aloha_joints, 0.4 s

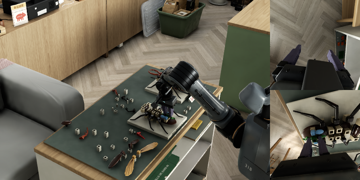R joints 142 13 90 125 29 34 -93, 73 -628 933, -25 -8 -97, 39 -92 -3, 24. L joints 22 -10 -37 90 13 -114 26, 462 -37 707, 0 0 -100, 0 -100 0, 94. Torso joints 250. Base. Camera 1135 634 2110, -47 -70 -54, -84 55 2
[0.389, -0.181, -0.643, 1.571, 0.229, -1.998, 0.450, 1.00, 2.470, 0.224, 1.578, 2.177, 0.506, 0.592, -1.627, 0.26, 0.250, 0.000, 0.000, 0.000]

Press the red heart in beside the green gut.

[0.389, -0.179, -0.642, 1.572, 0.228, -1.999, 0.449, 1.00, 2.408, 0.070, 1.593, 2.237, 0.534, 0.534, -1.751, 0.18, 0.250, 0.000, 0.000, 0.000]
